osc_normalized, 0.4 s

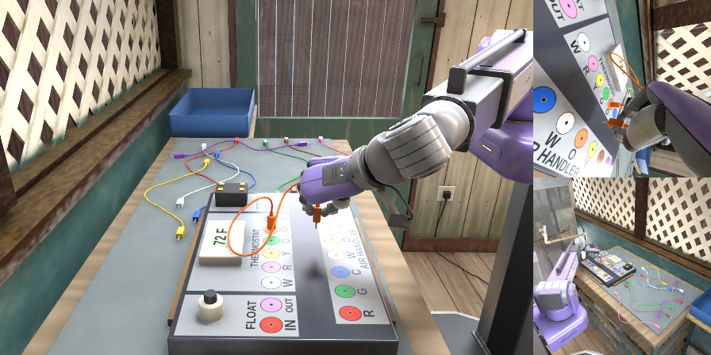R 543 335 119, -5 -65 -76, 100 -9 1, 0, tips 16 39 122, 16 63 122, 7 33 73, -8 29 65, -17 31 58. Base. Camera 647 988 467, -2 -92 -40, -100 2 0

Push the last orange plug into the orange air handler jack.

[-0.160, -0.038, -0.099, -0.169, 0.020, 0.078, 1.00, 0.001, -0.006, 0.004, 0.002, -0.009, 0.001, 0.000, 0.000, 0.010, 0.002, 0.000, 0.006, 0.000, 0.000, 0.006, 0.000, 0.000, 0.000]
